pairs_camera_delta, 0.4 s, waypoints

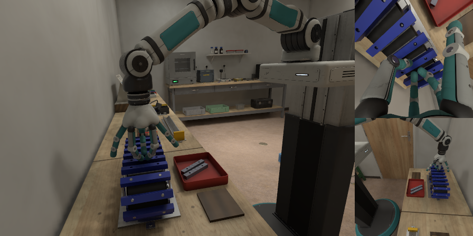R -96 104 564, 4 96 26, 21 25 -95, 19, tips 0 -18 145, 100 -32 140, 9 15 145, -9 15 145, -88 -29 145. Base. Camera 407, -4 -96 -26

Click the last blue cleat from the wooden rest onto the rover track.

position x=+3 y=-66 z=-15 rotation rx=+7.6 ry=-8.4 rz=+1.9 grip=+36 thumb thumb_x=+0 thumb_y=-19 thumb_z=+1 index index_x=+11 index_y=-3 index_z=-9 middle middle_x=+12 middle_y=+15 middle_z=+1 ring ring_x=-12 ring_y=+15 ring_z=+1 little little_x=-22 little_y=-7 little_z=-14 | base forward=+0 left=+0 turn_left=+0.0
